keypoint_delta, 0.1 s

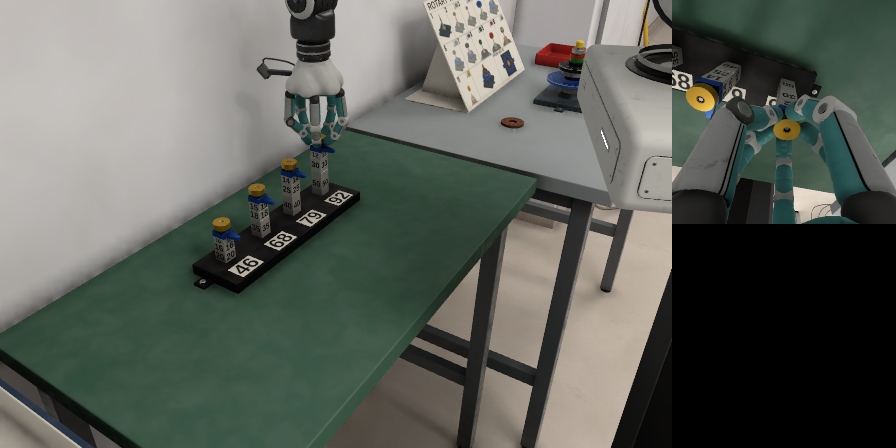R -44 460 1052, 0 100 0, 95 0 32, 23, tips 0 -16 145, 17 -7 146, 14 17 146, -12 17 146, -16 -5 146. Base. Camera 599, -1 53 85, 100 2 0

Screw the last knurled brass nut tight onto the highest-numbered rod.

R500499503512499516487499482t500512493i483509490m490487491r511487491l517504491 B500500500
